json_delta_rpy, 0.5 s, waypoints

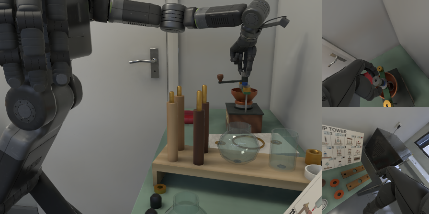R 289 -501 348, 0 0 -100, 50 -87 0, 96, tips 15 -12 123, 21 106 124, 4 106 125, -13 107 122, -28 104 102. L 590 279 229, 0 0 -100, 20 -98 0, 34, tips 14 -22 124, 24 -70 125, 6 -71 125, -10 -41 59, -22 -40 54. Base. Camera 440 -759 377, -15 95 -26, 99 15 -3

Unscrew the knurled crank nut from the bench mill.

{"right": {"position": {"x": -0.5, "y": 0.9, "z": 0.6}}, "left": {"position": {"x": -0.8, "y": 1.4, "z": 0.5}, "rotation": {"roll": 0.2, "pitch": -0.3, "yaw": -59.8}, "grip": 0.36, "thumb": {"thumb_x": 0.6, "thumb_y": 0.8, "thumb_z": 0.0}, "index": {"index_x": 0.0, "index_y": -0.1, "index_z": 0.0}, "middle": {"middle_x": 0.0, "middle_y": -0.4, "middle_z": 0.0}, "ring": {"ring_x": 0.0, "ring_y": 0.4, "ring_z": 4.4}, "little": {"little_x": 1.0, "little_y": 0.8, "little_z": 3.2}}}
